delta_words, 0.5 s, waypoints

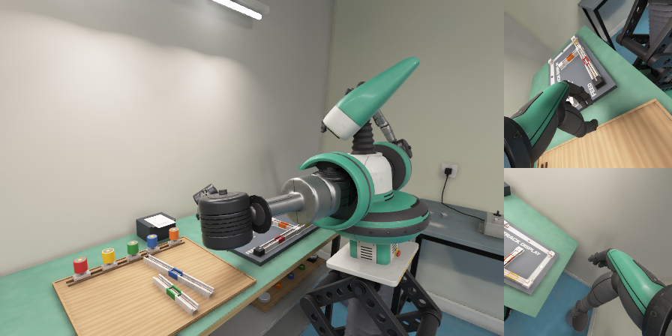R 395 85 1295, 0 100 -1, -75 0 66, 96, tips 15 -12 123, 21 106 124, 4 106 125, -13 107 122, -28 104 102. L -50 454 852, 0 100 0, -66 0 -75, 32, tips 15 -23 124, 24 -69 125, 6 -71 126, -10 -40 66, -22 -39 59. Base. Camera 1351, 1 21 98, 100 -3 0

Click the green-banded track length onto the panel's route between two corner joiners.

R right 0 tipaway 0 L left 125 down 3 near 168 cw 1 open 1t500500500i500500500m500500500r500500500l500500500 B500500500
